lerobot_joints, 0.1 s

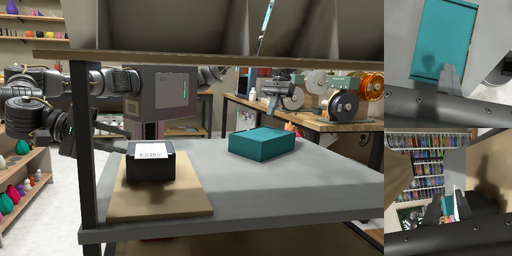R joints 103 79 -112 74 -8 53 -22, 606 -538 128, 64 73 -23, 0 -30 -95, 27. L joints 125 12 -130 76 -34 49 -100, 625 69 135, 0 -42 -91, -100 6 -3, 0. Torso joints 613. Base. Camera 1087 -806 289, -69 69 -23, 70 71 3
{"right_j1.pos": 102.6, "right_j2.pos": 78.8, "right_j3.pos": -111.6, "right_j4.pos": 73.6, "right_j5.pos": -7.9, "right_j6.pos": 53.4, "right_j7.pos": -21.7, "right_grip.pos": 25, "left_j1.pos": 125.4, "left_j2.pos": 12.2, "left_j3.pos": -130.3, "left_j4.pos": 76.0, "left_j5.pos": -34.1, "left_j6.pos": 48.9, "left_j7.pos": -100.0, "left_grip.pos": 0, "t1.pos": 612.8, "forward.pos": 0.0, "left.pos": 0.0, "turn_left.pos": 0.0}

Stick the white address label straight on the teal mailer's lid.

{"right_j1.pos": 84.3, "right_j2.pos": 75.6, "right_j3.pos": -100.8, "right_j4.pos": 61.8, "right_j5.pos": 6.5, "right_j6.pos": 67.6, "right_j7.pos": -7.5, "right_grip.pos": 25, "left_j1.pos": 125.4, "left_j2.pos": 12.2, "left_j3.pos": -130.3, "left_j4.pos": 76.1, "left_j5.pos": -34.2, "left_j6.pos": 48.9, "left_j7.pos": -99.9, "left_grip.pos": 0, "t1.pos": 613.0, "forward.pos": 0.0, "left.pos": 0.0, "turn_left.pos": 0.0}
